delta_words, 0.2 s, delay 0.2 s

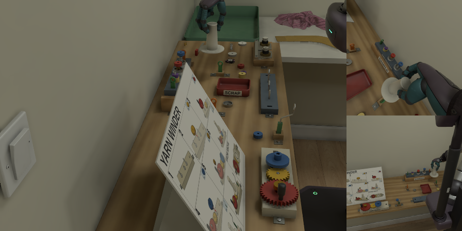R 118 487 1502, 0 100 1, -96 0 -28, 28, tips 15 25 124, 25 68 125, 6 69 125, -10 42 56, -22 42 51. Base. Camera 673, -2 48 88, 100 3 0

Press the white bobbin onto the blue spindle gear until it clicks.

R right 22 up 13 near 114 ccw 7 close 15t505540482i496479493m499480492r500500500l501499501 B500500500
